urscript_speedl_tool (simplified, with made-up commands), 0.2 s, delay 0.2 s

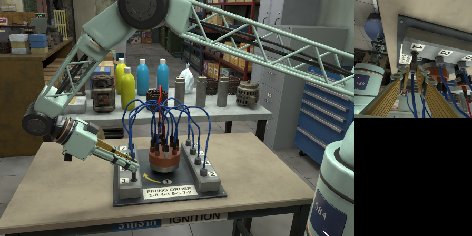R -150 525 919, 76 59 26, -31 -2 95, 20. Base. Camera 655, 1 35 94, 100 -3 0

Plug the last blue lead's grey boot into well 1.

speedl(in_tool([0.024, -0.001, 0.018, -0.01, -0.02, 0.01]), a=5)
rq_move(255)
set_base([0.000, 0.000, 0.00])
